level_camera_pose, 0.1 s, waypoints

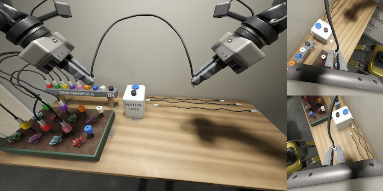R 159 152 259, -51 85 14, 27 1 96, 12. L -163 152 258, 51 85 14, 26 0 -96, 12. Base. Head 0 40. Camera 437, 0 64 77, 100 0 0
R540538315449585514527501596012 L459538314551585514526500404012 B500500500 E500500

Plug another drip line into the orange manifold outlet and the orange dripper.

R540538315449585514527500596000 L459538314551585514526500404000 B500500562
